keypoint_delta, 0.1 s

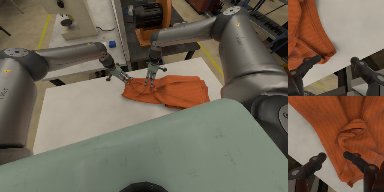R 68 627 488, 0 100 1, -34 0 -94, 34, tips 0 -30 145, 23 103 129, 0 23 146, -23 102 129. L -194 643 487, 14 98 16, -86 4 51, 61, tips 0 40 145, 23 -103 129, 0 -39 147, -23 -103 129. Base. Camera 739, 0 90 44, 100 0 0

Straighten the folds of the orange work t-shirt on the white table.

R501503496506500492496499508t500505499i500499500m500500500r500500499 L500500500496500502504500498t500501500i500500500r500500500 B500500500
